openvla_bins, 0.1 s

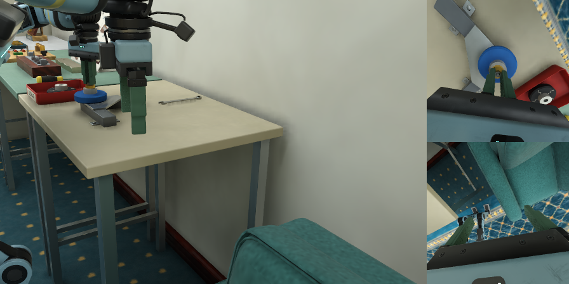R -130 -44 662, -3 94 35, 32 34 -88, 110. L -390 -194 1292, -5 94 35, -93 -17 33, 12. Base. Camera 380, 3 -94 -35

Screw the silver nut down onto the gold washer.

128 128 128 128 128 128 255 128 128 128 126 169 144 0 128 128 128
